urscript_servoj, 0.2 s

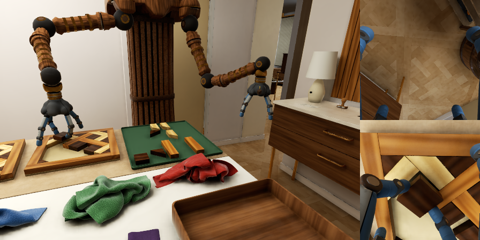R joints 92 84 -124 97 79 -57 -32, 450 -661 68, 0 1 -100, 74 67 0, 54, tips 0 -37 179, 116 0 177, 0 37 178, -116 0 177. L joints 10 25 6 91 -2 -115 74, 680 392 117, 0 0 -100, 0 -100 0, 195, tips 0 110 179, 110 0 179, 0 -110 179, -110 0 179. Torso joints 463. Base. Camera 1557 -540 466, -85 41 -32, 43 90 1
servoj([1.5983, 1.4696, -2.1639, 1.6953, 1.3718, -0.9998, -0.5502]) # right
rq_move(185) # right
set_thumb([0.000, -0.037, 0.179]) # right
set_index([0.116, 0.000, 0.177]) # right
set_middle([0.000, 0.037, 0.178]) # right
set_ring([-0.116, 0.000, 0.177]) # right
servoj([0.1787, 0.4332, 0.0974, 1.5814, -0.0436, -2.0112, 1.2844]) # left
rq_move(0) # left
set_thumb([0.000, 0.110, 0.179]) # left
set_index([0.110, 0.000, 0.179]) # left
set_middle([0.000, -0.110, 0.179]) # left
set_ring([-0.110, 0.000, 0.179]) # left
set_torso([0.463])
set_base([0.000, 0.000, 0.0000])

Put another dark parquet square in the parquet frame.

servoj([1.5999, 1.4644, -2.1670, 1.6888, 1.3613, -0.9959, -0.5400]) # right
rq_move(204) # right
set_thumb([0.000, -0.024, 0.174]) # right
set_index([0.115, 0.000, 0.177]) # right
set_middle([0.000, 0.020, 0.171]) # right
set_base([0.000, 0.000, 0.0003])
